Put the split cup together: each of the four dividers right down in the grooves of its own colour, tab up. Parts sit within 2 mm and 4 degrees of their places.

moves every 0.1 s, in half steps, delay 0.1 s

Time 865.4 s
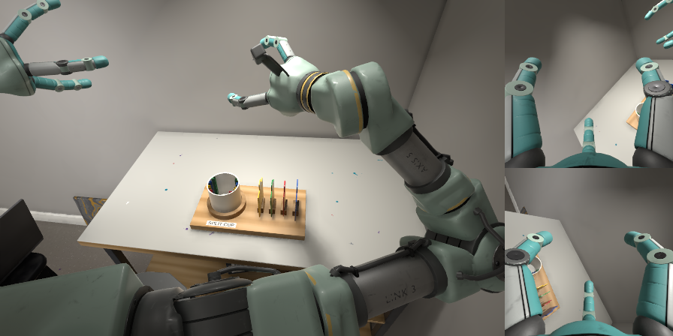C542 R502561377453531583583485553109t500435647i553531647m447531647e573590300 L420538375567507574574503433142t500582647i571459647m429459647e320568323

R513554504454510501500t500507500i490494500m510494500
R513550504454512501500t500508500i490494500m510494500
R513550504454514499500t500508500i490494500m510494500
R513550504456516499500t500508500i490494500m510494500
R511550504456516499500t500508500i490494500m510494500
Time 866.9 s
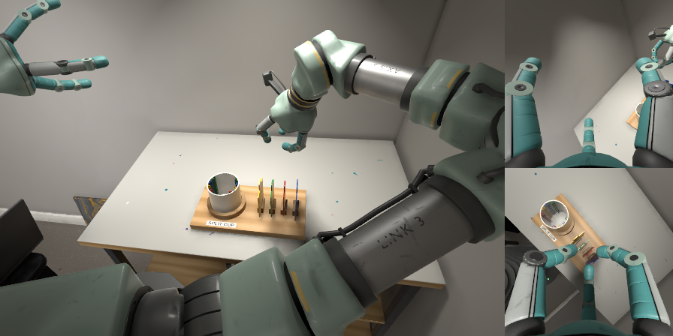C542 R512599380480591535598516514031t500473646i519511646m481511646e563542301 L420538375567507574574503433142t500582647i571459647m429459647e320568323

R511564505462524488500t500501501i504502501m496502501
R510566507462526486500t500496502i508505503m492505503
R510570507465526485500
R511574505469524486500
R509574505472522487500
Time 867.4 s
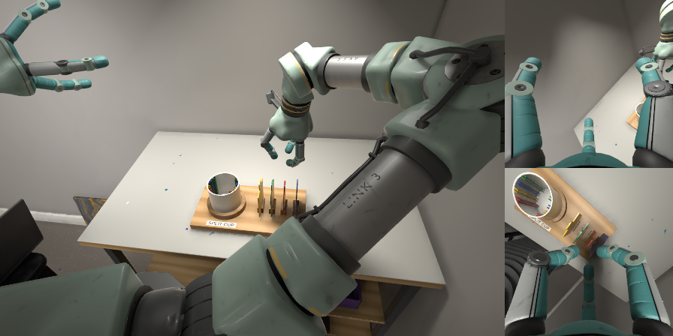C542 R514612381492599514599509495034t500474646i521512646m479512646e552536315 L420538375567507574574503433142t500582647i571459647m429459647e320568323

R508568502476518489500
R506556502482514490500
R504540499490508493500
R501526498
hold
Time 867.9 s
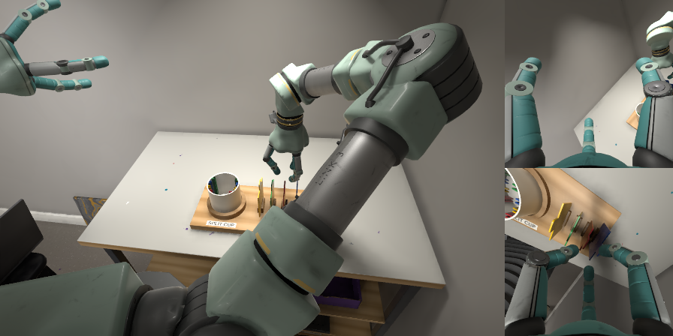C542 R516625382500600500599500483036t500474647i522513647m478513647e547537325 L420538375567507574574503433142t500582647i571459647m429459647e320568323

hold
hold
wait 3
R499496496
R497494495
hold
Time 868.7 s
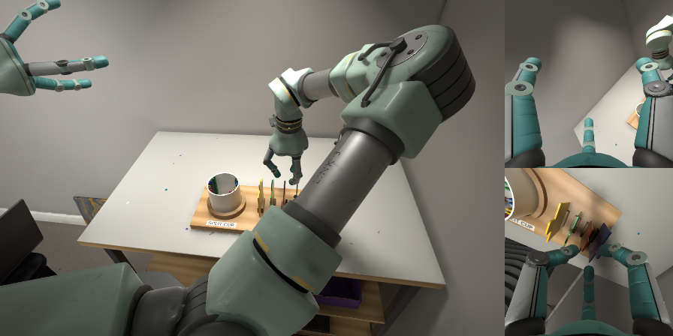C542 R516626382500600500599500483036t500474647i522513647m478513647e547538325 L420538375567507574574503433142t500582647i571459647m429459647e320568323

R497494495
hold
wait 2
R494524498t500505500i496498500m504498500
R490548497
R490556497t500505500i496497500m504497500
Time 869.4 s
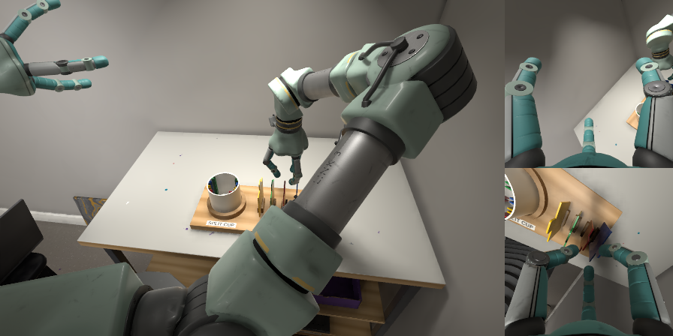C542 R516628382500600500599500483033t500476647i521512647m479512647e546539326 L420538375567507574574503433142t500582647i571459647m429459647e320568323

R493544496t500505500i496497500m504497500
R497522497t500505500i496497500m504497500
Rt500505500i495498500m505498500
Rt500505500i495498500m505498500
Rt500505500i495498500m505498500
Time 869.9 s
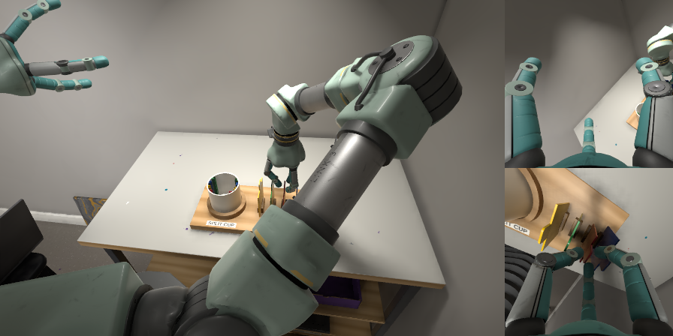C542 R515635382500600500599500483017t500484647i514508647m486508647e546541328 L420538375567507574574503433142t500582647i571459647m429459647e320568323

R499498498t500505500i495497500m505497500
R499496498t500505500i495497500m505497500
R499488498t500505500i495497500m505497500
R499474498t500501500i495497500m505497500e501498498
R499454498t500504498i496497497m504497497
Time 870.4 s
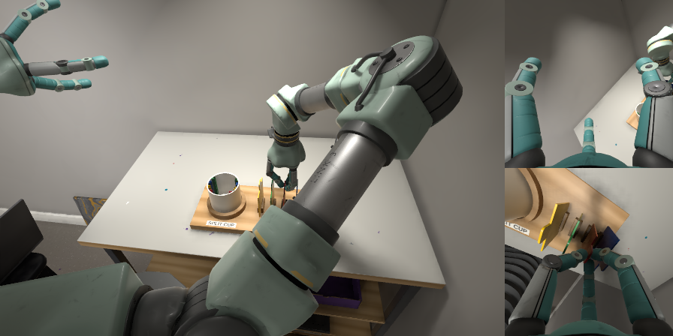C542 R515634382500600500599500483005t500489648i509506648m491506648e546541328 L420538375567507574574503433142t500582647i571459647m429459647e320568323

R499434498500502500500t500510494i489493492m511493492
R499410498500516500500t500516491i484490487m516490487
R497392497500530500500t500517490i483489487m517489487
R497384497500544500500i483489487m517489487
R497390497500548500500
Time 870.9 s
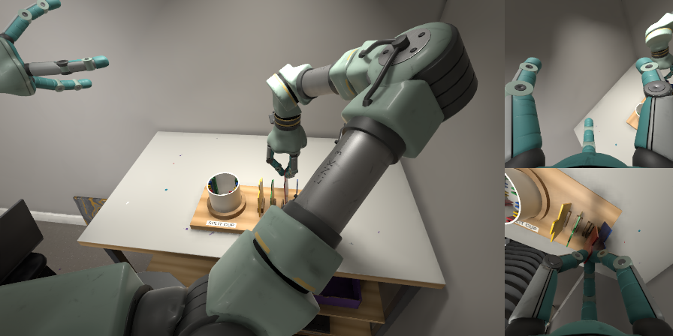C542 R515619382500600500596500474000t500491646i506504645m494504645e545533322 L420538375567507574574503433142t500582647i571459647m429459647e320568323

R497410497500550500500
R493434496500552500500
R480460496500552500500
R465480498500550500500
R442492497500550500500e475498526
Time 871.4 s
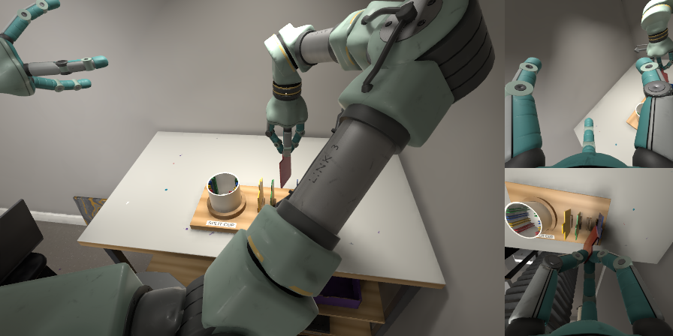C542 R513604382500600500581500441000t500491646i506505645m494505645e541526319 L420538375567507574574503433142t500582647i571459647m429459647e320568323

R424498496498550499500e475504534
R407498495500550500500e473512542
R397498496500550500500e468514549
R390498496500550500500e467522555
R387496495500550500500e461522559
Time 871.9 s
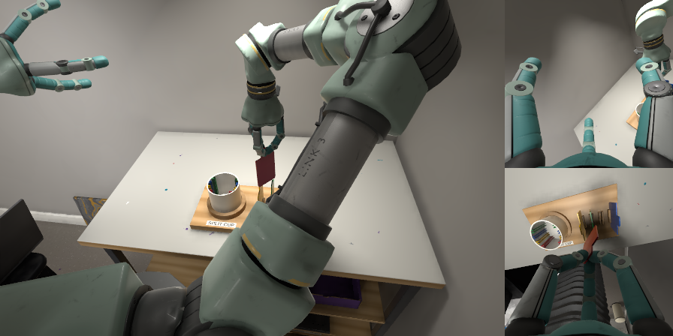C542 R497604381500600500556500417000t500491646i506505645m494505645e536528327 L420538375567507574574503433142t500582647i571459647m429459647e320568323

R389498495500550500500e455522559
R393498494502550501500e450518554
R403498496502552501500e453520551
R416498495502552501500e455516545
R437502495499552502500
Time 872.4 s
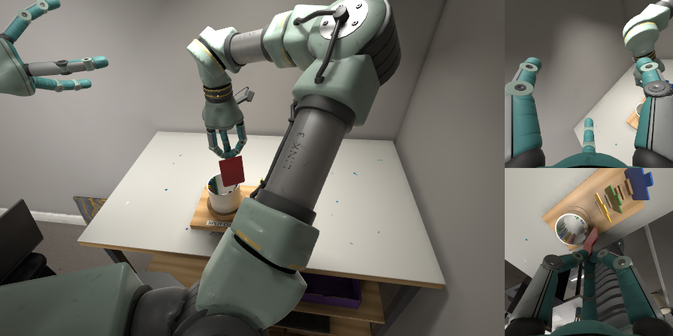C542 R475604381501600500523500403000t500491646i506505645m494505645e527531337 L419538375567507574574503433142t500582647i571459647m429459647e320568323

R455506497499550502500
R476514497499550502500
R489518496502548501500
R497518497502536501500
R499516498
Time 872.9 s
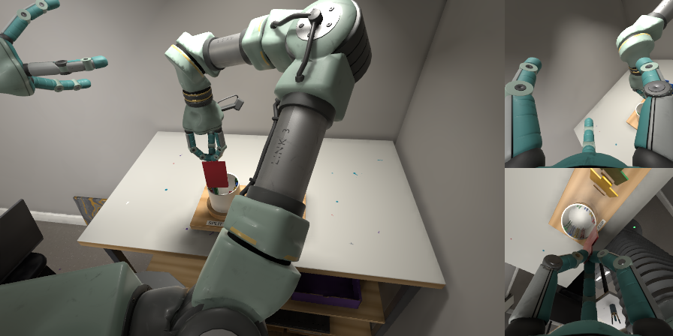C542 R468607381500600500488500401000t500491646i506505645m494505645e523532340 L419538375567507574574503433142t500582647i571459647m429459647e320568323

R501510496
hold
R501500498
hold
hold
hold
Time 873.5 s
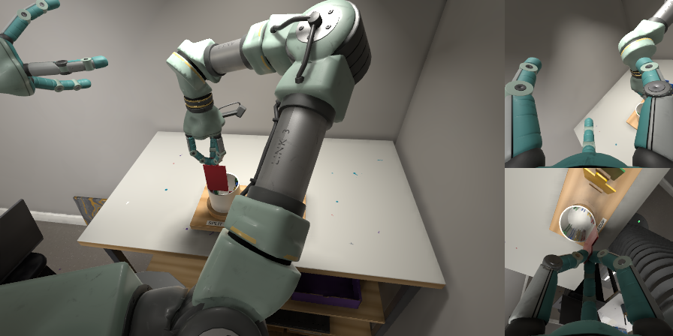C542 R468609381500600500483500402000t500491646i506505645m494505645e523533340 L419538375567507574574503433142t500582647i571459647m429459647e320568323

R502502499504500499500
R502506499509500499500
R504510499509500497500
R502510499
R501512498
R499514498
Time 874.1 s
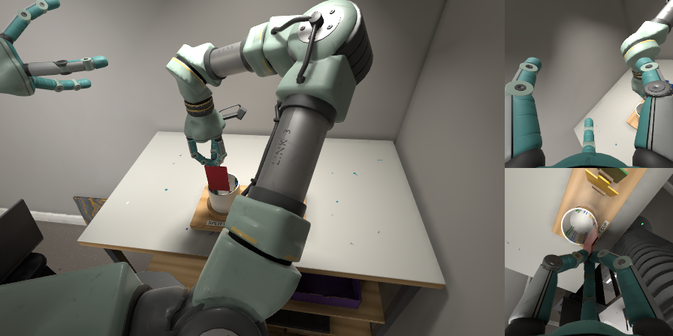C542 R468611381501600505483505402000t500491646i506505645m494505645e524533340 L419538375567507574574503433142t500582647i571459647m429459647e320568323

R499514498
R499512498
hold
R501502496
hold
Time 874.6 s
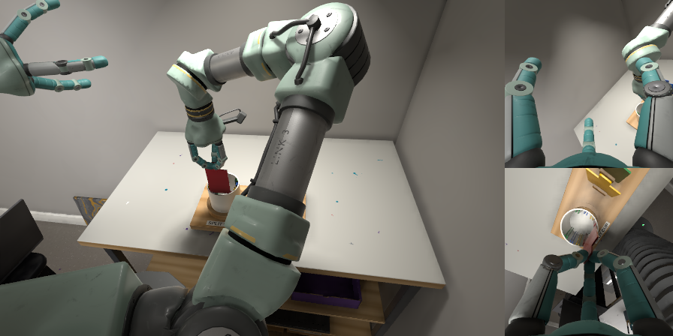C542 R468614381501600505483505402000t500491646i506505645m494505645e524534341 L419538375567507574574503433142t500582647i571459647m429459647e320568323

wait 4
R501498498
hold
hold
R501518496e503520511
R501538496
R501568496
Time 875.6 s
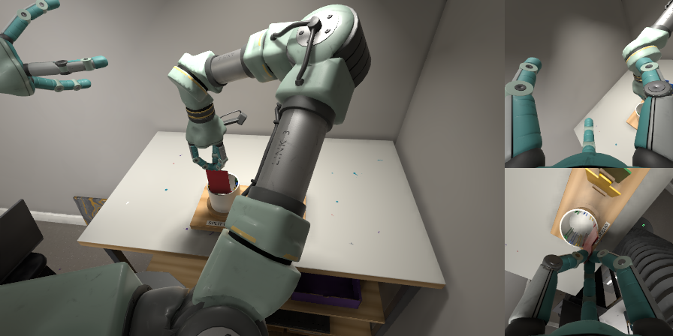C542 R469617381501600505483505402000t500491646i506504645m494505645e524536342 L419538375567507574574503433142t500582647i571459647m429459647e320568323

R499584498
R499586498
R499574498
R499552498
R499532496
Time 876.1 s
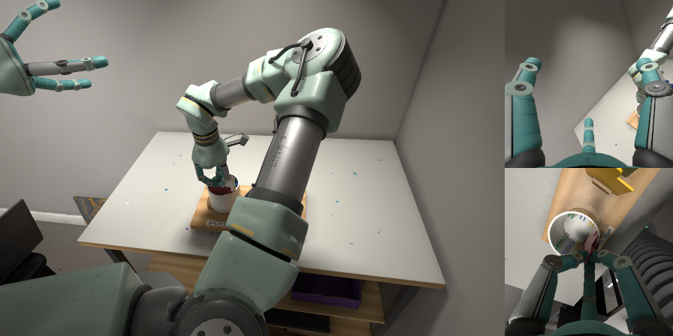C542 R468633381502600504483505402000t500491646i506505645m494505645e523543347 L419538375567507574574503433142t500582647i571459647m429459647e320568323

hold
hold
hold
hold
R501488498t500508496i491494495m509494495
R501478498500496500500t500499500i499500500m501500500
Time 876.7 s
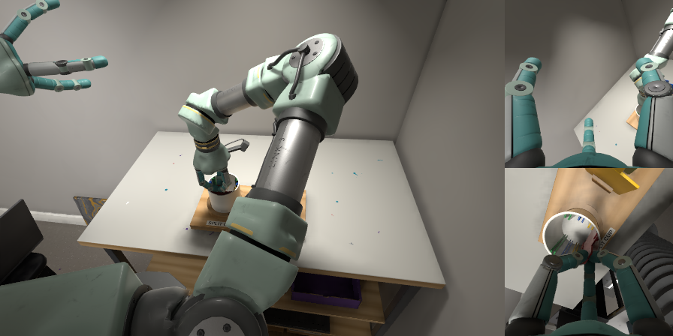C542 R468634381501600504483505402000t500491646i506505645m494505645e523544348 L419538375567507574574503433142t500582647i571459647m429459647e320568323

R501464498500484500500t500498500i501501500m499501500
R501458498498468499500t500498500i502501500m498501500e504490493
R502460499498456499500t500497499i503501499m497502499
R507468498498452499500t500493500i508504500m493504500
R513480500498450499500t500485500i516508501m487507501
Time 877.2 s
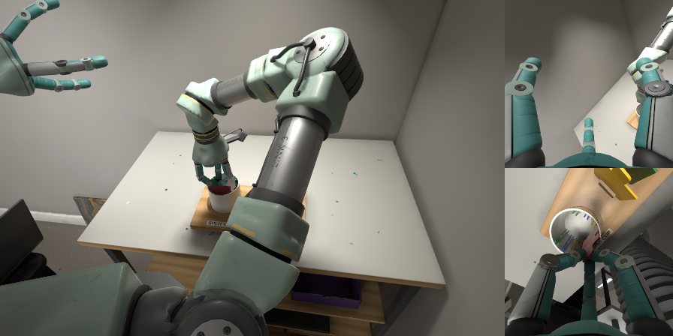C542 R469627381501600504507504400013t500484646i511508645m489508645e525542346 L419538375567507574574503433142t500582647i571459647m429459647e320568323

R521488500499450498500t500488500m488506501
R529494501499450498500t500493500i509504501m491504501
R535496500499450498500
R541498502498450499500
R545498503498450499500
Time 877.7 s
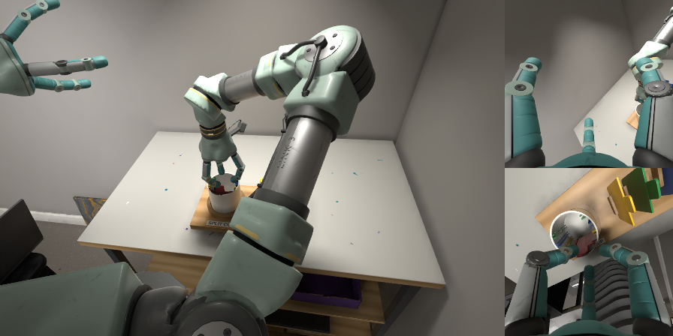C542 R476626382500600503541502409035t500474647i522513647m479513646e529541343 L419538375567507574574503433142t500582647i571459647m429459647e320568323

R549498504498450499500m499500500e531514487
R551498503499450498500e531514487
R551498503499450498500
R551496503499450498500
R549496503498450499500
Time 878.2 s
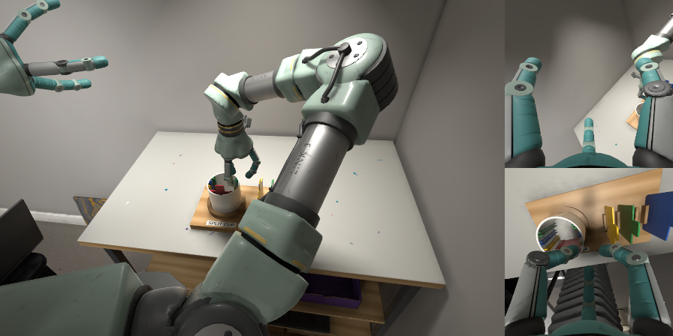C542 R485626383500600502568501426036t500474647i522513647m478513646e536543339 L419538375567507574574503433142t500582647i571459647m429459647e320568323

R547496502498448499500
R546498501498448499500
R541498502498450499500
R537500501498450499500
R529502501498450499500
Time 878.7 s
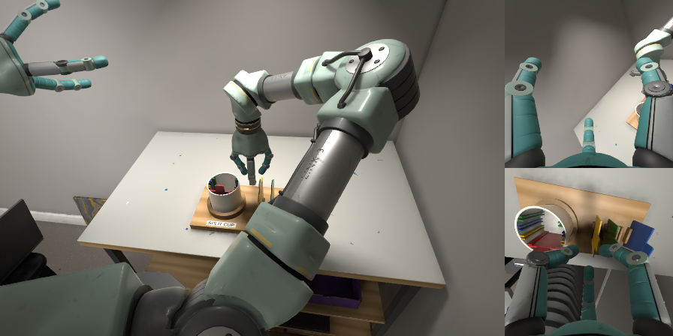C542 R494626384500600501589500455036t500474647i522513647m478513646e541544336 L420538375567507574574503433142t500582647i571459647m429459647e320568323

R523506501498450499500
R515508500498452499500e505514504
R509508499500466500500
R502506499
hold
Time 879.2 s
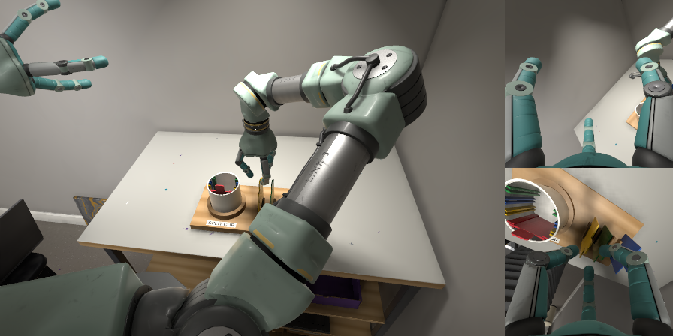C542 R498628385500600500598500483036t500474647i522513647m478513646e543546335 L420538375567507574574503433142t500582647i571459647m429459647e320568323

R497500497500498500500
hold
hold
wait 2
R501514498t500505500i496497500m504498500
R501530498
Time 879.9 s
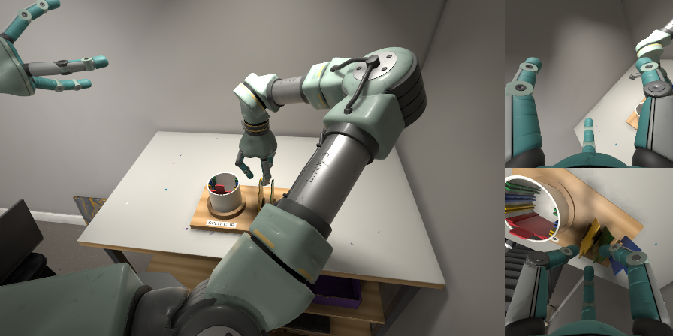C542 R497629385500600500599500483035t500475647i522513647m478513646e543547335 L420538375567507574574503433142t500582647i571459647m429459647e320568323

R501536498500498500500t500505500i496497500m504498500
R501532498t500505500i495497500m504497500
Rt500505500m504497500
R499508498t500505500i495498500m504497500
Rt500505500i495498500m504498500
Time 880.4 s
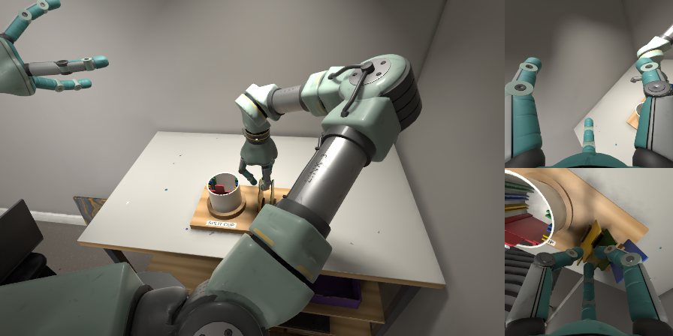C542 R498635385500600500599500484019t500483647i515509647m484509647e543549337 L420538375567507574574503433142t500582647i571459647m429459647e320568323

Rt500505500i495497500m504498500
Rt500505500i495497500m505498500
R499494498t500505500i495497500m505498500
R499486498t500505500i495497500m505497500
R499474498t500500499i499499500m505497500
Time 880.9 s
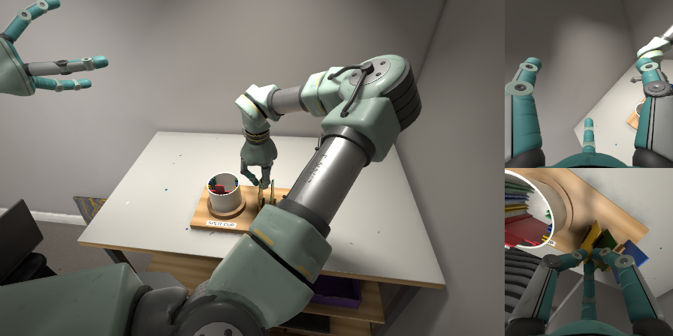C542 R498635385500600500599500484006t500489647i509506648m490506647e543549337 L420538375567507574574503433142t500582647i571459647m429459647e320568323

R499454498t500499499m505496499
R499434498500504500500m506496499
R499410498500516500500t500509497i491494495m507496496
R499392498501532498500t500516493i483490490m512492491e492456479
R499386498501544498500t500520490i478487485m517489486
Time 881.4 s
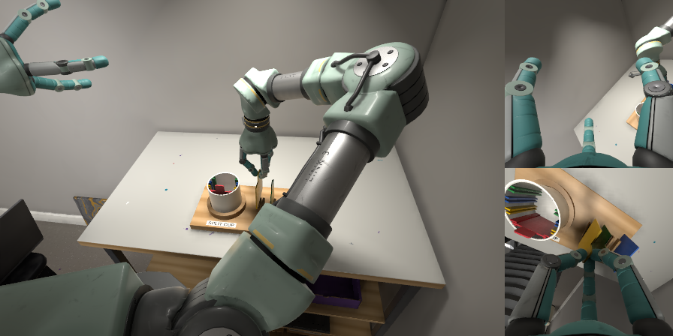C542 R498619385500600500597500474000t500491647i506505646m495504646e542543333 L420538375567507574574503433142t500582647i571459647m429459647e320568323

R499390496500548500500
R499412498500550500500
R497434497500550500500t500516491m516488487
R488460498500550500500
R478480497500550500500
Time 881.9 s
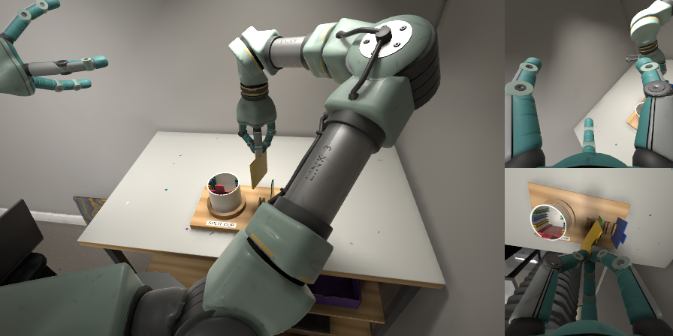C542 R497605385500600500584500445000t500491646i506505646m495504646e540535329 L420538375567507574574503433142t500582647i571459647m429459647e320568323

R465492498500550500500
R454496499500550500500
R444498498500550500500
R438498498500550500500e460494529
R432498498500550500500e455496532
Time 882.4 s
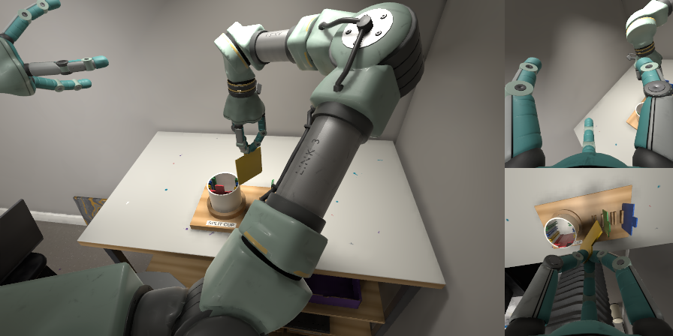C542 R488604385500600500559500419000t500491646i506505646m495504646e534532333 L420538375567507574574503433142t500582647i571459647m429459647e320568323

R432498498500550500500e453496532
R432496498502550501500e453498532
R435498499502550501500e460508534
R442496499502550501500m515487487e463510533
R450498499500550500500e466510529
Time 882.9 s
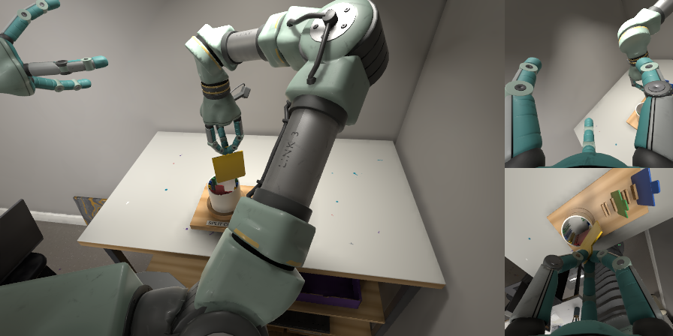C542 R474604385500600500524500403000t500491646i505505646m495504646e526532338 L419538375567507574574503433142t500582647i571459647m429459647e320568323

R461502498500550500500
R473508498500550500500
R484514497499550502500
R493518496500548500500
R499518498500534500500
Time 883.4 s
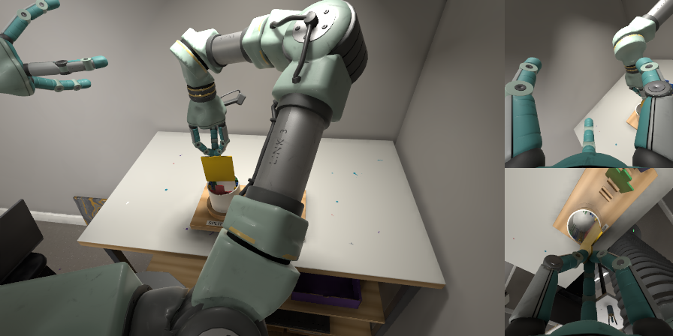C542 R469606385500600500492500400000t500491646i505505646m494504646e522533341 L419538375567507574574503433142t500582647i571459647m429459647e320568323

R501516496500520500500
R501510498
hold
hold
R499498496
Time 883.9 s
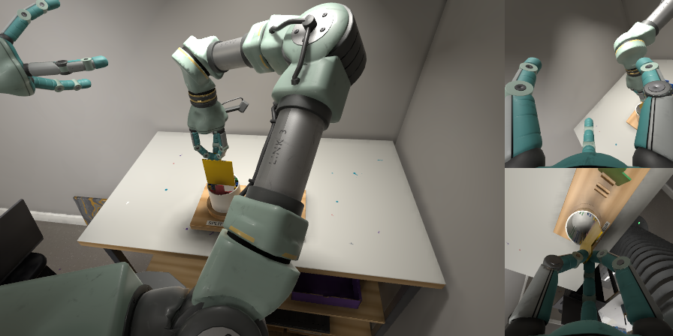C542 R469609385500600499483499401000t500491646i505505646m494504646e522534342 L419538375567507574574503433142t500582647i571459647m429459647e320568323

hold
Rt501517491m515486488
hold
R501498498
R501500498502496499500
R501502498504492499500
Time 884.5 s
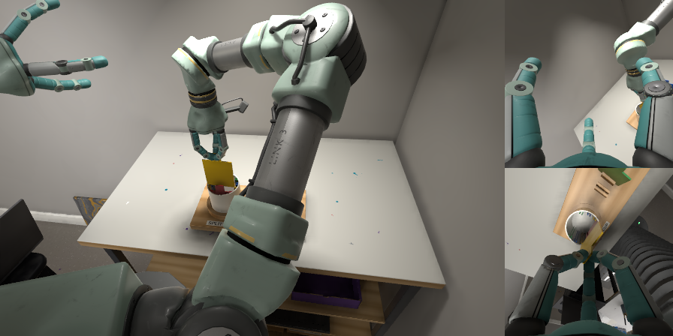C542 R469609385500600500484500401000t500491647i505505646m494504646e522534342 L419538375567507574574503433142t500582647i571459647m429459647e320568323

R501506496504488499500t501517490
R501508496
R501512498
R499514498
R499514498
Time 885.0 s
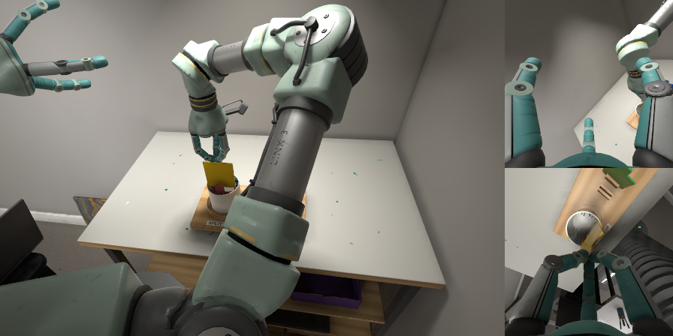C542 R469611385500600502489502401000t500491647i505505646m494504646e523535342 L419538375567507574574503433142t500582647i571459647m429459647e320568323

R499512498
R499510496
hold
Rt501517490m514486488
hold
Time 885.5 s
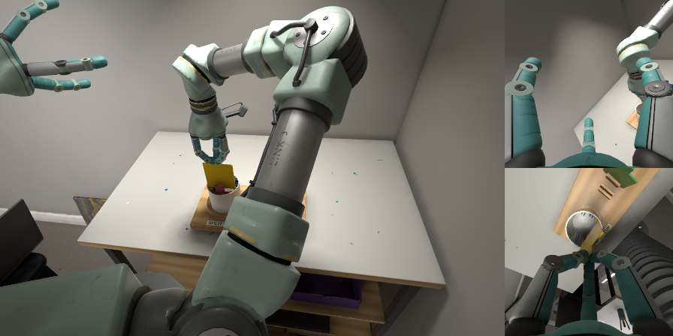C542 R469612385500600502489502401000t500491646i505505646m494504646e523535342 L419538375567507574574503433142t500582647i571459647m429459647e320568323

Rt501517490
Rt501517490
R501506498t501517490
R501498498t501517490
R501488498t501517490
R501480498t501517490
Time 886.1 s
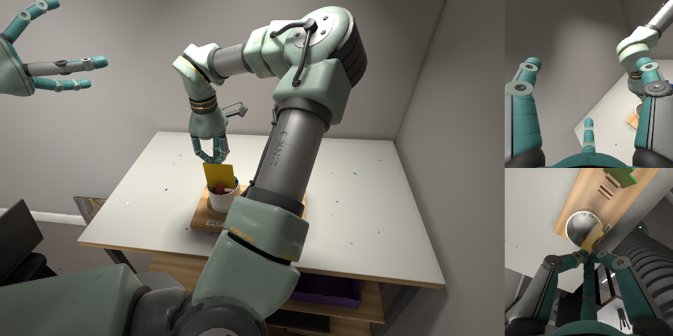C542 R469612385500600501489501401000t500491646i505505646m494504646e523535342 L419538375567507574574503433142t500582647i571459647m429459647e320568323

R501474496t501517490
R499476496t501517490
R499482496t501517490
Rt501517490
Rt502517490
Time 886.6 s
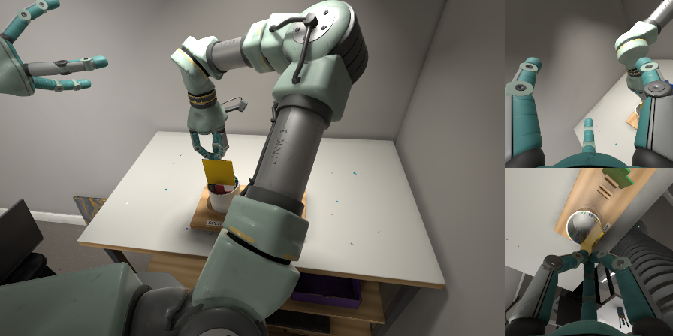C542 R469608385500600502489502401000t500491646i505505646m494504646e523533341 L419538375567507574574503433142t500582647i571459647m429459647e320568323

Rt502517490
Rt502517490
Rt502517490
Rt502517490
R501500496502498501500t502517490m513485489e505512506
R503508497505496504500t502517490
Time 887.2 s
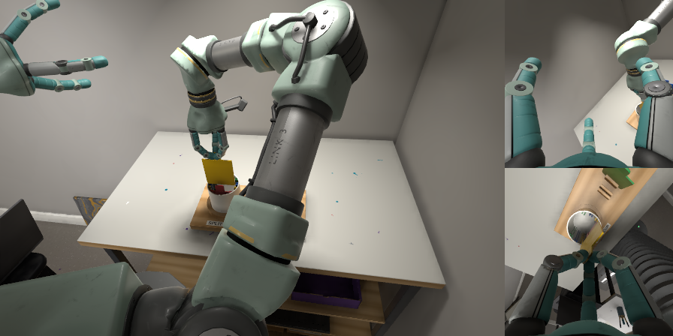C542 R469608385500600502489502401000t500491646i505505646m494504646e523533341 L419538375567507574574503433142t500582647i571459647m429459647e320568323

R504514495506494506500t502517489
R501514496t502517489
R501514496t502518489
R499514498t502518490m514486488
R499514496t502518490
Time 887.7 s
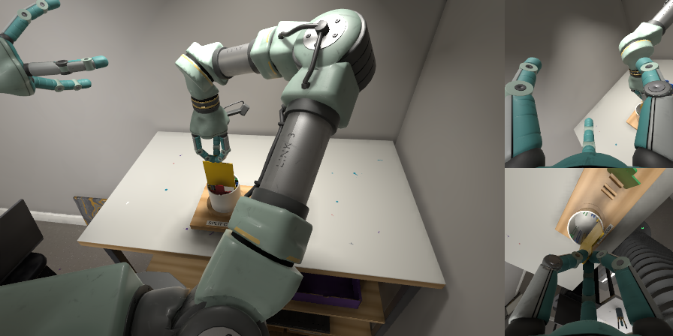C542 R470612385497600504492504400000t500490646i504504646m494503646e526536341 L419538375567507574574503433142t500582647i571459647m429459647e320568323

R499512496t502518490
R501508498t502518490
R501504498t502518490m514486489
Rt502518490
Rt502518490
